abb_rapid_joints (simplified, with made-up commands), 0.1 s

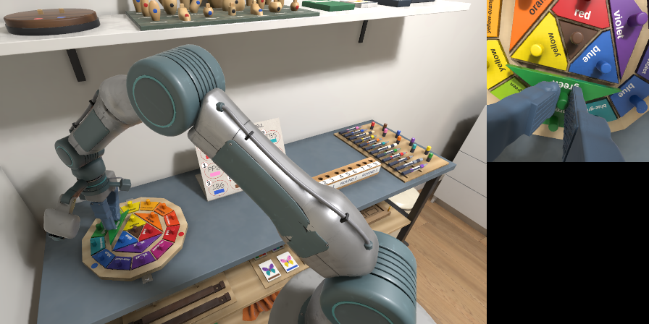R joints -14 47 81 2 53 -24, 649 159 871, -3 3 -100, -58 81 4, 11. Torso joints 145. Base. Camera 33 294 1467, 53 -60 -59, -75 -66 1
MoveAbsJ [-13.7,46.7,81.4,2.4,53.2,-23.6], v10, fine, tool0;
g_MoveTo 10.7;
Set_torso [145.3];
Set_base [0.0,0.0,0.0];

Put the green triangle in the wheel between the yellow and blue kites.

MoveAbsJ [-13.7,47.2,81.4,2.2,52.7,-23.7], v60, fine, tool0;
g_MoveTo 8.0;
Set_base [0.0,0.1,0.0];
